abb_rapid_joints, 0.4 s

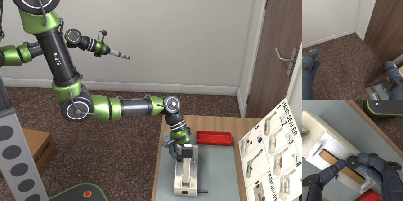R joints 12 -1 79 -40 -69 -97, 440 -365 86, 0 1 -100, -12 99 1, 23, tips 0 -22 145, 12 19 146, -12 18 146. L joints -2 -29 122 39 -38 70, 470 206 301, 78 26 -57, 31 -95 0, 126, tips 0 75 145, 12 -74 147, -12 -74 147. Torso joints 813. Base. Camera -88 -1039 1010, 41 69 -60, 84 -54 -3
T_ROB_R: MoveAbsJ [12.3,-0.7,78.5,-40.0,-68.5,-97.1], vmax, fine, tool0;
T_ROB_R: g_MoveTo 23.3;
T_ROB_R: Set_thumb [0.0,-21.9,144.8];
T_ROB_R: Set_index [11.5,19.4,146.3];
T_ROB_R: Set_middle [-11.5,17.7,146.3];
T_ROB_L: MoveAbsJ [-1.5,-29.2,122.2,39.2,-38.4,69.6], vmax, fine, tool0;
T_ROB_L: g_MoveTo 126.1;
T_ROB_L: Set_thumb [0.0,75.2,145.4];
T_ROB_L: Set_index [11.5,-74.0,146.5];
T_ROB_L: Set_middle [-11.5,-74.1,146.5];
Set_torso [813.1];
Set_base [0.0,0.0,0.0];

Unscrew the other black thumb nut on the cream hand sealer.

T_ROB_R: MoveAbsJ [14.3,11.4,63.8,-28.8,-103.4,-46.2], vmax, fine, tool0;
T_ROB_R: g_MoveTo 21.8;
T_ROB_R: Set_thumb [0.0,-19.8,144.7];
T_ROB_R: Set_index [11.5,20.0,146.3];
T_ROB_R: Set_middle [-11.5,18.8,146.3];
T_ROB_L: MoveAbsJ [-1.6,-29.3,122.2,39.1,-38.3,69.6], vmax, fine, tool0;
T_ROB_L: Set_index [11.5,-74.1,146.5];
Set_base [0.0,0.1,0.0];
